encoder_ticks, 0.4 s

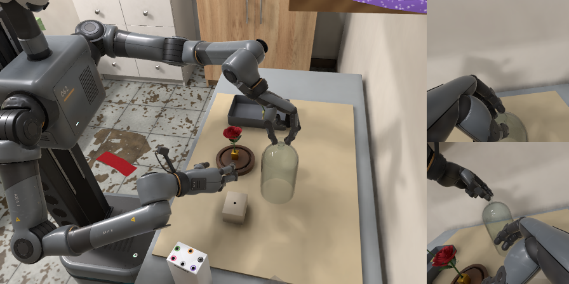R joints 5 38 -3 108 -109 46 -146, 562 -124 145, 15 84 -53, 99 -14 6, 60, tips 17 8 123, 27 85 124, 6 85 124, -13 41 66. L joints 75 21 -36 58 -136 67 -121, 733 -86 235, 9 -46 -88, -98 -17 -1, 17, tips 17 -27 123, 25 -60 125, 6 -61 124, -13 -40 62. Torso joints 542. Base. Camera 711 -753 869, -17 70 -69, 98 17 -8
2104,2479,2013,3279,808,2569,392,60,17,8,123,27,85,124,6,85,124,-13,41,66,2896,2283,1638,2702,503,2807,671,17,17,-27,123,25,-60,125,6,-61,124,-13,-40,62,542,0,0,2048

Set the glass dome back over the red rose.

2104,2479,2014,3281,807,2569,394,60,17,8,123,27,85,124,6,85,125,-13,41,66,2951,2303,1677,2715,523,2883,661,2,19,-53,115,24,-48,120,6,-48,119,-13,-41,58,542,0,0,2048
